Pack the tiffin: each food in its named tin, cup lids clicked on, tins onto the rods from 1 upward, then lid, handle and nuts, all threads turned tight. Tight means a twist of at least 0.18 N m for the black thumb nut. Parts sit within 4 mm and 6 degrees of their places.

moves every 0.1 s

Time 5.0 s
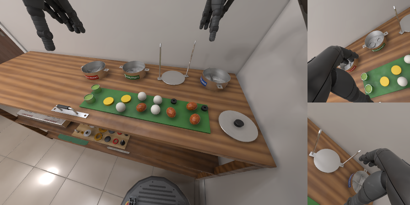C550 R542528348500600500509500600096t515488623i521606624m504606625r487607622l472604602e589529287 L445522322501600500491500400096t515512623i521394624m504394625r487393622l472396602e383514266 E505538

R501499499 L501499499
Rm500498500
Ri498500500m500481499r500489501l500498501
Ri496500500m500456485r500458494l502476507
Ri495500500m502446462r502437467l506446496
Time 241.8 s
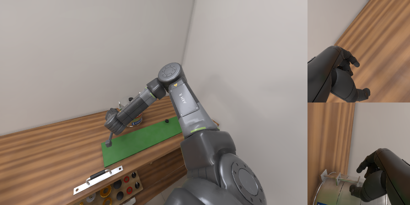C533 R450613373524562575407494535017t515525624i515571626m506543575r490540566l479539559e522536347 L340615289500600500515500401035t515488624i515419625m506457574r490460566l479461560e382568199 E451531

hold
R500499499
hold
hold
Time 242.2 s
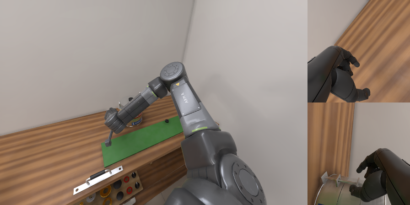C533 R449612372523564573406493535017t515525624i515571626m506543575r490540566l479539559e523535347 L340615289500600500515500401035t515488624i515419625m506457574r490460566l479461560e382568199 E451531

Lt500501500i500498500m500500501
Lt500506501i502492501m499499513r499500504l500501502
Lt500515501i504484501m498487534r499497528l501502516
Lt500520499i505483500m498457546r497469552l498489539
Lt501517498i504486498m499447534r497437547l493455544
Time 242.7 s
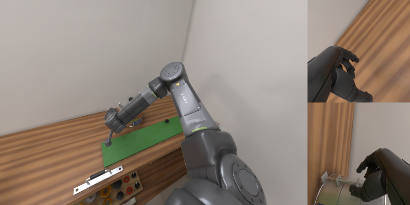C533 R449612372523564573406493535017t515525624i515571626m506543575r490540566l479539559e522535347 L340615289500600500515500401066t515503625i519402626m504442611r489455599l480463581e382568199 E451531

Li503492498m500454514r498439523l492438524
Lm500476502r501466503l495454503
Lt500501500m500489500r501488498l499475493
hold
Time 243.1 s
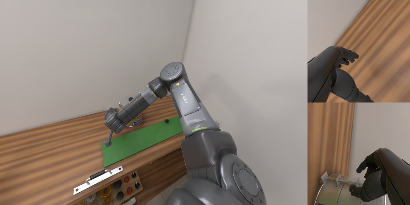C533 R449612372523564573406493535017t515525624i515571626m506543575r490540566l479539559e522535347 L340615289500600500515500401096t515512623i521395624m504395626r488395622l472401605e382568199 E451531

Lt500497501i500501500m500499499r500498499l501502501
R506494497497501502500 L509499500t500489501i500506501m500506499r500505500l501508504
R513486493492502503500 L521499501501499500500t500489501i500511501m500512500r500512500
R521478490484504506500 L537499502502498500500t500489500i500508499m500513500r500512500l500507503
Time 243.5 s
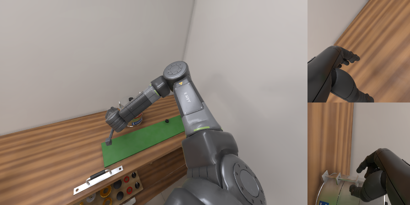C533 R452610370522568569407493537017t515525624i515571626m506543575r490540566l479539559e528534347 L344615290500600501515501401086t516503625i521403627m504400625r488400622l472404606e382569196 E451531

R527473488477507509500 L550498503503496501500t499489500i500506498m500512500r500511500l500508503
R529471487472508511500 L560498504504495501500t499488500i500507499m500512500r500512500l500509502
R528472487470508512500 L563499505504495500500t500487500i500511500m500512500r500512500l500511501
R528473488471508513500 L564500505505494500500t500488500i500513500m500512500r500512500l500512500
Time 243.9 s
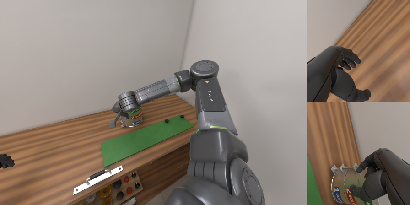C533 R463600364515592536413496548017t515525624i515571626m506543575r490540566l479539559e552532346 L367615292498600506522506403058t515489624i521414625m504417625r488416622l472416610e381569188 E451531

R528473488472508513500 L564499505505493501500t500490500i500512500m500512500r500512500l500511500
R525476488478506511500 L564499504505492501500t500491500i500512500m500510500r500511500l500504500e501505506
R521481489485504507500 L564499505506492501500t501490498i500506499m500503499r500505500l500503500e502507514
R514488492491503504500 L563499505506493501500t500501500i500501500m500502500r500502500
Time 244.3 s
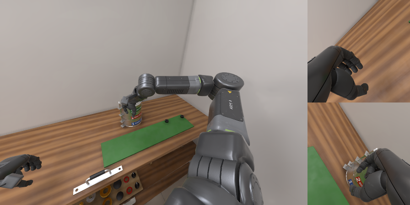C533 R472590358501600503418499557017t515525624i515571626m506543575r490540566l479539559e571541341 L394615295495599513532514406032t515476624i521429625m504429625r488429622l472425609e381572189 E451531

L563499505505493501500t500499500i500501500r500501500l500503500
L563499505505493502500t501484496i500510498m500505499
R499499499 L562499505505493502500t500499500i500501500m500501500
L561499504504494502500t501493499i500503500m500503500e517514551
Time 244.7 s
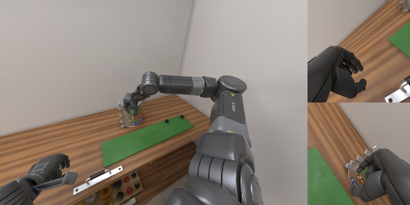C533 R474589357499600500419500558017t515525624i515571626m506543575r490540566l479539559e573543341 L422615297490597521541523412019t516467622i521434624m504432624r488430622l472428609e385579205 E451531

L560499504503495502500t499509502i500496501m500499501e522512554
L551500504503496501500e524511548
L538502502502497501500e521510535
L523507500e515509521
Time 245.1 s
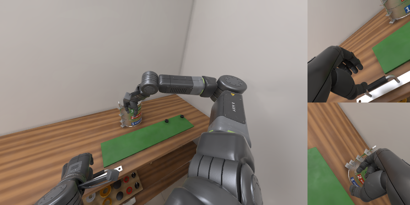C533 R474589357499600500419500558017t515525624i515571626m506543575r490540566l479539559e573543340 L443615299487596524546527416029t515475624i521431625m504431625r488430622l472428609e394584224 E451531

L510513499e508509507
L502513499e503507500
Le501503499
hold
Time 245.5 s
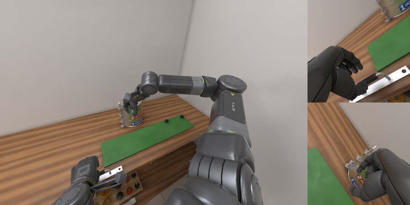C533 R474589357500600500419500558017t515525624i515571626m506543575r490540566l479539559e573543341 L446620299487596524546527416030t515476624i521431625m504431625r488430622l472428609e396587226 E451531

hold
L499501499
L498509499
L497517499501500500500
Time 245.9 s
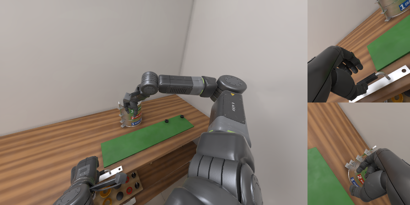C533 R474589357500600500419500558017t515525624i515571626m506543575r490540566l479539559e573543340 L446621299486596524546527416030t515476624i521431625m504431625r488430622l472428609e396588225 E451531

L498520500
L499518499e501508497
L500510499e501503500
hold
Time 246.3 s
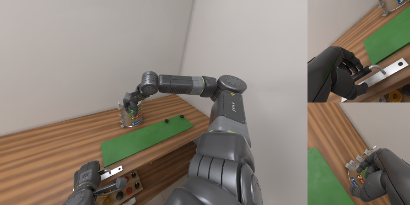C533 R474589357500600500419500558017t515525624i515571626m506543575r490540566l479539559e573543340 L445629299486596524546528416030t515476624i521431625m504431625r488430622l472428609e396591223 E451531

hold
hold
Lt500497500i500501500m500503500r500503500l500503500
Lt500491500i500507500m500509500r500509500l500508500
Lt500488500i500511500m500511500r500511500l500511500
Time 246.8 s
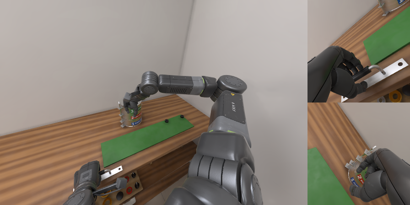C533 R474589357499600500419500558017t515525624i515571626m506543575r490540566l479539559e573543340 L445629300486596525546528416020t515470624i521435625m504437626r488436622l472434610e396591223 E451531

Lt500496500i500510500m500506500r500505500l500506500
Lt500496500i500504500m500504500l501504500
Lr500501500
Lt501494498i500501499m500502499r500501499l500505500
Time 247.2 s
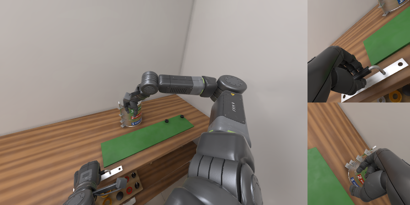C533 R474589357500600500419500558017t515525624i515571626m506543575r490540566l479539559e573543340 L445629300486596525546528416009t515466625i521441625m504442626r488439622l473440610e396591223 E451531

Lt501492497i500503498m500503498r500502499
hold
Lt501493498i499504499m500503499l500502500
Lt500493498
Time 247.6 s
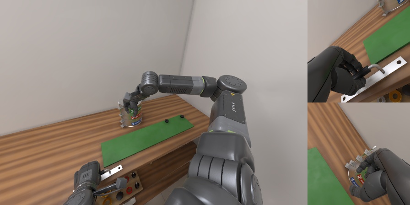C533 R474589357500600500419500558017t515525624i515571626m506543575r490540566l479539559e573543340 L445629300487596524546528416007t515464624i521441625m504443625r488440621l472444610e396591223 E451531

hold
Li500504499
hold
L500497499
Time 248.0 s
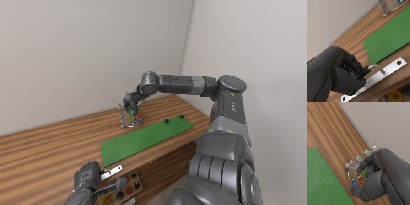C533 R474589357500600500419500558017t515525624i515571626m506543575r490540566l479539559e573543340 L445629300487596524546528416007t515464624i521441625m504443625r488441621l472444610e396591223 E451531

L500489499
L499480499500499500500
L494477500500498500500
L488476502500497500500
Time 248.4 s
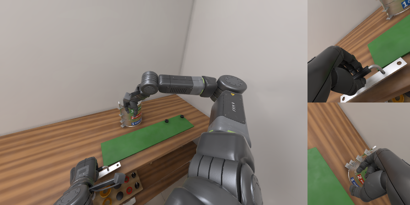C533 R474589357500600500419500558017t515525624i515571626m506543575r490540566l479539559e573543340 L444621300486596524548528417007t515464624i521442625m504443625r488441621l472444610e396588224 E451531

L477476505500494500500e492484498
L467474508500492500500e490481496
L462473509500490500500e491482496
L461472510500488500500e493483498
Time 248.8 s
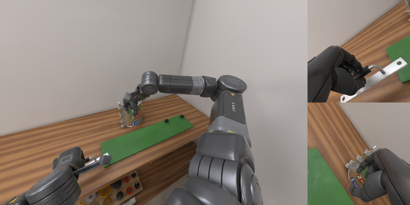C533 R474589357500600500419500558017t515525624i515571626m506543575r490540566l479539559e573543340 L430611304483596522558528424007t515464624i521442625m504443625r488441621l472444610e392581223 E451531

L460471511501487500500e495482500
L460472510500486500500e497483502
L460472510500485501500e498484504
L461472510500485501500e500483507
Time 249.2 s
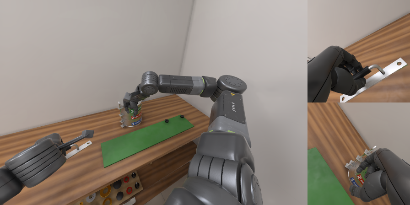C533 R474589357500600500419500558017t515525624i515571626m506543575r490540566l479539559e573543340 L412599309479596518573528438007t515464624i521442625m504443625r488441621l472444610e391574223 E451531

L461472510501484500500e501483508
L460471510501484500500t499493498e502482509
L461471510500485501500e503482509
L461472509500485501500e505482511
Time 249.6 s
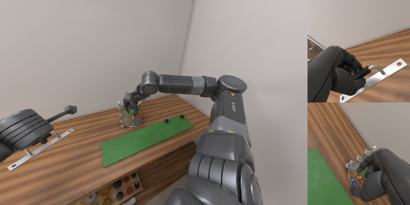C533 R474589357500600500419500558017t515525624i515571626m506543575r490540566l479539559e573543340 L395588313476596512586527456007t514464624i521442625m504443625r488441621l472444610e392567227 E451531

L461472509501485501500e507480514
L461472510501486501500e508480514
L461471510500487500500e510480515
L461471510500488500500e512480516
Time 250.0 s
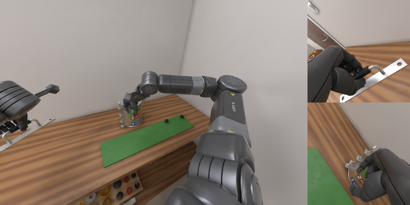C533 R474589357500600500419500558017t515525624i515571626m506543575r490540566l479539559e573543340 L377576318474596507593527475007t514464624i521442625m504443625r488441621l472444610e395558232 E451531

L463473509501490501500e512480515
L466476508501492501500e513482514
L473481506501495501500e511485511
L482485503500497501500
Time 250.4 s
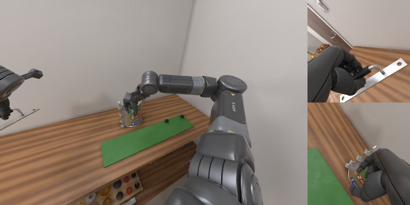C533 R474589357500600500419500558017t515525624i515571626m506543575r490540566l479539559e573543340 L364567321473596504595527485007t514464624i521442625m504443625r488441621l472444610e400550238 E451531

L491491501500499501500
hold
hold
hold
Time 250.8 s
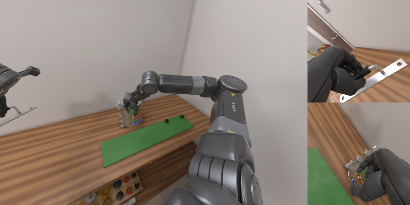C533 R474589356500600500419500558017t515525624i515571626m506543575r490540566l479539559e573543340 L363566322473596504595528485007t514464624i521442625m504443625r488441621l472444610e401549239 E451531

hold
hold
hold
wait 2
B500498497
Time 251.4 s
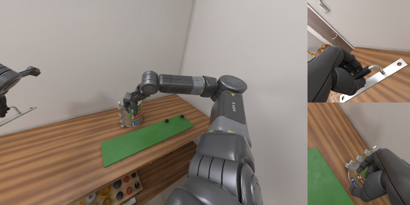C533 R474589357500600500419500558017t515525624i515571626m506543575r490540566l479539559e573543340 L363566322472596504595528485007t514464624i521442625m504443625r488441621l472444610e401549239 E451531

B499494487
L501498498 B498487473
B497479458
B496473446
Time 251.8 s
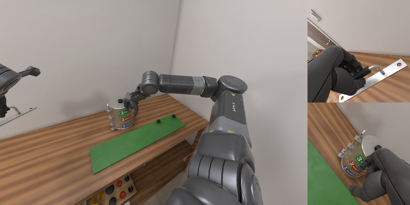C533 R475589357500600500419500558017t515525624i515571626m506543575r490540566l479539559e571543341 L363566322473596505595528485007t514464624i521442625m504443625r488441621l472444610e401549237 E451531

B495469437
B494466430
L501498498 B494464427
B494465427
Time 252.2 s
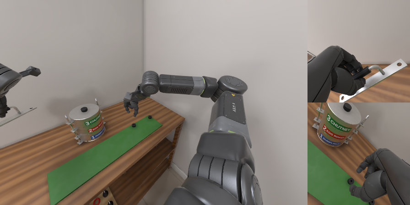C533 R474589356499600500419500558017t515525624i515571626m506543575r490540566l479539559e569543340 L363566322472596504595528485007t514464624i521442625m504443625r488440621l472444610e399549234 E451531

B494466429
B494469436
B495473445
B496479455
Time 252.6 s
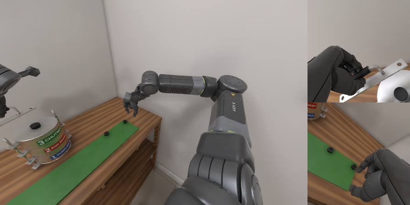C533 R474589356499600500419499558017t515525624i515571626m506543575r490540566l479539559e570543340 L363566321472596504595528485006t514464624i521442625m504443625r488440621l472444610e399549235 E451531

B498485469
B499492483
hold
hold
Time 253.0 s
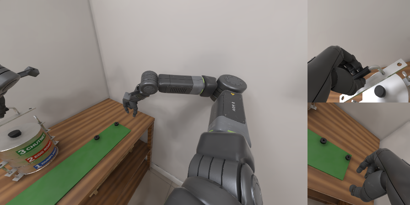C533 R473589356499600500419500558017t515525624i515571626m506543575r490540566l479539559e573542340 L362566321472596504595528486006t514464624i521442625m504443625r488440621l472444610e400549238 E451531

hold
hold
hold
hold
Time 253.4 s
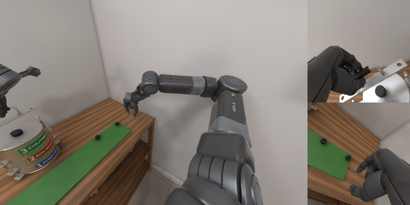C533 R474589357499600500419500558017t515525624i515571626m506543575r490540566l479539559e573543340 L363566322472596504595528485006t514464624i521442625m504443625r488440621l472444610e401549239 E451531

hold
Lt501494499r500501499
hold
hold
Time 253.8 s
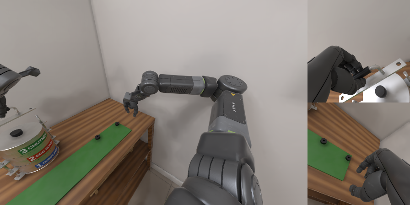C533 R474589357500600500419500558017t515525624i515571626m506543575r490540566l479539559e573543340 L363566322472596504595528485007t515464624i521442625m504443625r488441620l472444610e401549239 E451531

Lt500493498i500504499m500502500l500501500 E508500
E530500
E563499
E596498
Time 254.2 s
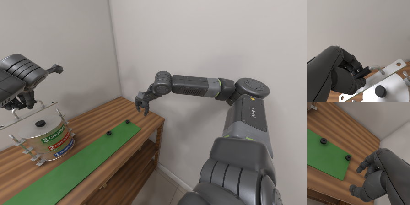C533 R494589359500600500429500570017t515525624i515571626m506543575r490540566l479539559e590543327 L379566342473596508592528471007t515464624i521442625m504443626r488441620l472445610e404549254 E459530

E620497
E630497
E623497
E600497
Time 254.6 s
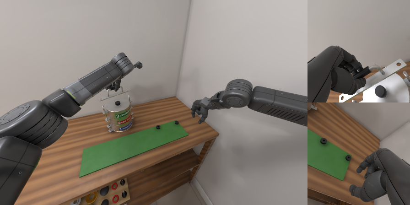C533 R562589343500600500474500597017t515525624i515571626m506543575r490540566l479539559e628543267 L454566387481596521564528428007t515464624i521442625m504443626r488441620l472445610e431549299 E490530

E564498
hold
hold
hold
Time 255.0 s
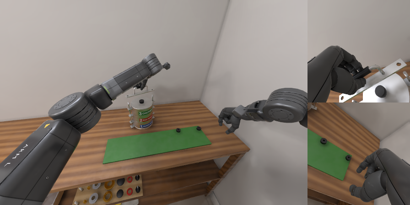C533 R580589331500600500490500600017t515525624i515571626m506543575r490540566l479539559e633543246 L480566392485596524552528419007t515464624i521442625m504443626r488441620l472445610e443549309 E499529

hold
hold
Lt500492498i500505499m500503499r500499500l500501500
Lt500493498i500504499
L497502498500502497500t499495498i500503499m500502499
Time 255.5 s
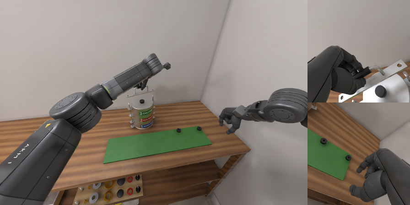C533 R580589331500600500490500600017t515525624i515571626m506543575r490540566l479539559e633543245 L480566392486596524551528419007t514464624i521442625m504443626r488440620l472446610e443549309 E499529

L495507498500504494500t500496499r500498501
L494512499500504494500t500497499i500502499m500501499
L496513499500502496500
L499508499500501498500
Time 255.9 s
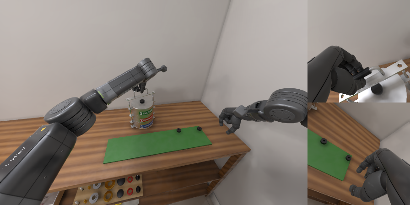C533 R580589331500600500490500600017t515525624i515571626m506543575r490540566l479539559e633543245 L479572392493597524550524417008t514465624i521442625m504443626r488438621l472446610e437553309 E499529

Lt501495499
L500498498t501494498i500503499m500502499
Lt501493498
hold
